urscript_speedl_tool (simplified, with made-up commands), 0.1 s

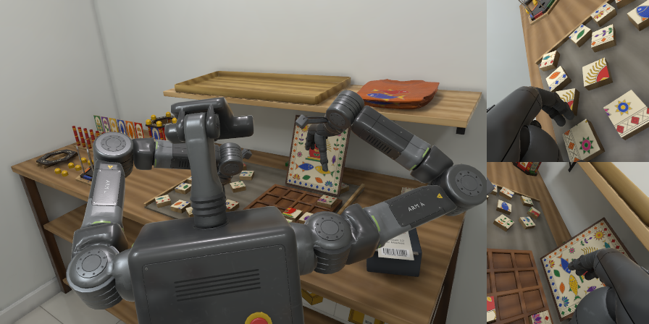R 176 439 998, -4 98 17, -21 -18 96, 96, tips 15 -12 123, 21 106 124, 4 106 125, -13 107 122, -28 104 102. L -147 598 1017, 0 100 0, 81 0 -58, 54, tips 15 -13 124, 24 -81 125, 6 -81 126, -10 -40 66, -22 -39 60. Base. Camera 1450, -3 40 92, 100 9 0

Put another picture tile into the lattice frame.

right: speedl(in_tool([0.000, 0.000, 0.000, 0.00, 0.00, 0.00]), a=5)
right: rq_move(0)
right: set_thumb([0.000, 0.000, 0.000])
right: set_index([0.000, 0.000, 0.000])
right: set_middle([0.000, 0.000, 0.000])
right: set_ring([0.000, 0.000, 0.000])
right: set_little([0.000, 0.000, 0.000])
left: speedl(in_tool([-0.001, -0.005, 0.053, 0.00, 0.00, 0.04]), a=5)
left: rq_move(113)
left: set_thumb([0.000, 0.000, 0.000])
left: set_index([0.000, 0.000, 0.000])
left: set_middle([0.000, 0.000, 0.000])
left: set_ring([0.000, 0.000, 0.000])
left: set_little([0.000, 0.000, 0.000])
set_base([0.000, 0.000, 0.00])
